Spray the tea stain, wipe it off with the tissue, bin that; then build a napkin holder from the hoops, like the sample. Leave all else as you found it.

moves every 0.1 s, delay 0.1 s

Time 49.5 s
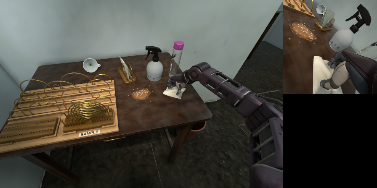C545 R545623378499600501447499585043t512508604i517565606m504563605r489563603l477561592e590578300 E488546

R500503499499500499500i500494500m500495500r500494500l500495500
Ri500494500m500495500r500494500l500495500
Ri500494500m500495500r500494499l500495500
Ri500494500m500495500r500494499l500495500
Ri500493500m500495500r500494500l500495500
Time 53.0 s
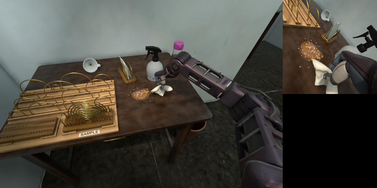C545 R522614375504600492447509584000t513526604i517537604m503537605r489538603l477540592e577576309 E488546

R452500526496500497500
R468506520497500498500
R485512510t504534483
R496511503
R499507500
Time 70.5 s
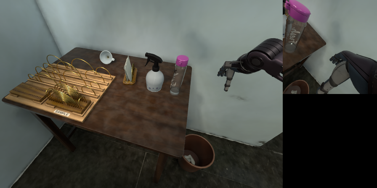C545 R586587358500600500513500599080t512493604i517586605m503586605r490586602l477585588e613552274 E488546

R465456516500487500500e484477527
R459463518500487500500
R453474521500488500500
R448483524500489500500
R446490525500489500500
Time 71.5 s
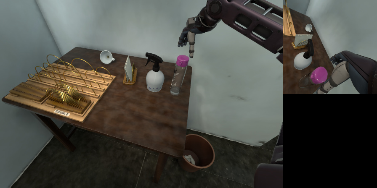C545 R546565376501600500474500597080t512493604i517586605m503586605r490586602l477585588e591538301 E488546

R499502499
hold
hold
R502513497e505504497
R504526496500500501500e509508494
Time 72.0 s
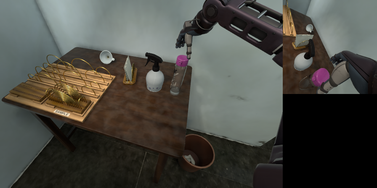C545 R545566377500600500474500597080t512493604i517586605m503586605r490586602l477585588e590538302 E488546

R504532496
R501529498
R499525499
R499519499
R499511499
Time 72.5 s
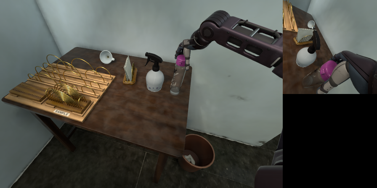C545 R546580376499600500474500597080t512493604i517586605m503586605r490586602l477585588e594543300 E488546

R499506498
hold
hold
hold
Rt500506500i500494500m500494500r500496500l500496502
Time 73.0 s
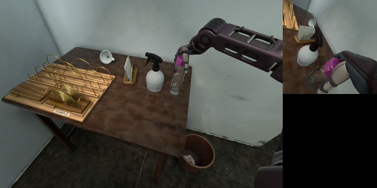C545 R546584376499600500474500597080t512493604i517586605m503586605r490586602l477585588e594545300 E488546

hold
Ri500495500m500494500r500496500l500496502
Rt500504500i500495500m500494500r500496500l500496502
Rt500505500i500494500m500495500r500496500l500496502
Rt500506500m500495500r500496500l500496502
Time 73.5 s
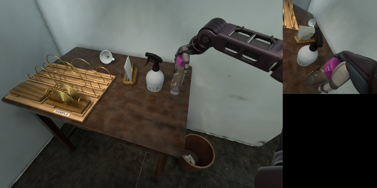C545 R546584376499600500474500597067t512499604i517579605m503579605r490582602l477580590e594545300 E488546

Rt500505500i501495500m500495500r500496500l500496501
Rt500505500i501494500m500495500r500496500l500496501
Rt500505500m500495500r500496500l500495500
Rt500505500i500495500m500495500r500495500l499498499
Rt500505500i500495500m500495500r500495500l499500499
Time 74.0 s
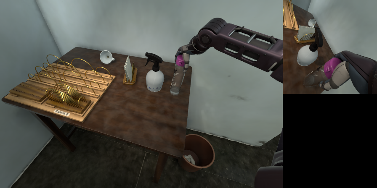C545 R546584376499600500474500597051t512507604i518570605m504571605r490575602l478571593e594545300 E488546

Rt500505500i500495500m500495500r500495500
Rt500502500i500499500m500501500r500491500l499495499
Rt501507500i499498500m499500500
Rt501512499i499496500m500499500
Rt501513499i499494500m500497500l500499500
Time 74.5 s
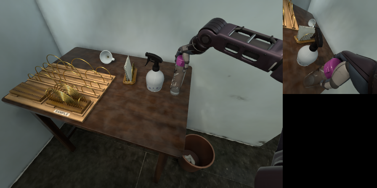C545 R546584376499600500474500597047t512509604i518568605m503569605r490565602l477566592e594545300 E488546

Ri500492499m501495499r500498500l500499500
Ri500491499
Rt500511499
hold
hold
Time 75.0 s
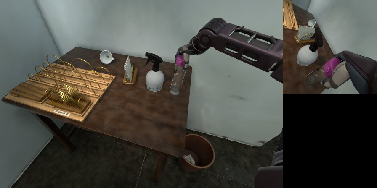C545 R546584376499600500474500597045t513510605i518568605m504568605r490562602l477564591e594545300 E488546

R499493499
R497486498
R488481492
R476482484
R462488476
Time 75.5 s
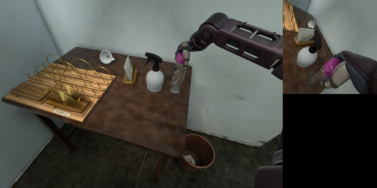C545 R544579374499600500474500597045t512510605i518568605m504568605r490562602l477564591e593543300 E488546

R452495472e489491508
R446499473e482490513
R444499478e474487517
R443499483499499500500e467481518
R442500486e460480519
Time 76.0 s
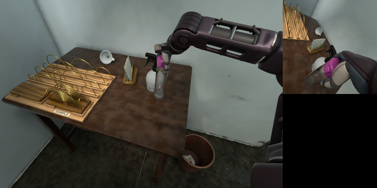C545 R521577363500600500474500597045t512510605i518568605m504568605r490562602l477564591e586538306 E488546

R441499487e456478517
R442499487e454482515
R442499487e450481512
R441499487e447482509
R441499487e446487506
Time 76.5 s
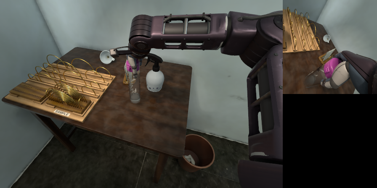C545 R491577356500600499474501596045t512510605i518568605m504568605r490562602l477564591e563528314 E488546

R444500488
R461505491
R480509495
R494508498501500500500
R499505499
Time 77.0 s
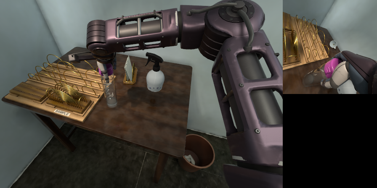C545 R469579351500600499474501596045t512510605i518568605m504568605r490562602l477564591e543525316 E488546

hold
hold
hold
R499503499
R499507498
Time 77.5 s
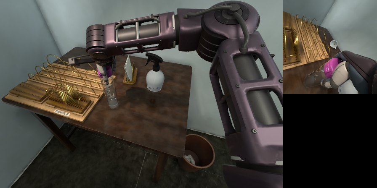C545 R469580351500600500473500596045t512510605i518568605m504568605r490562602l477564591e542526316 E488546

R499508498
R499506499
hold
R500502499t501509499i500494500m500497500
Rt500503500i500498500m500499500
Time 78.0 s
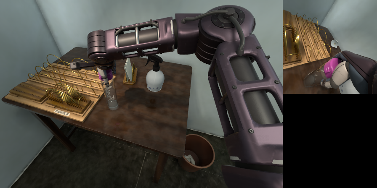C545 R469583351500600500473500596045t512510605i518568605m504568605r490562602l477564591e542528317 E488546

Rt500499500i500501500m500501500r500501500l500501500
Rt500497500i500503500m500503500r500504500l500504500
Rt500495500i500505500m500505500r500506500l500506500
Rt500483499i500517499m500516500r500520500l500517497
Rm500515500r500520500l500517496
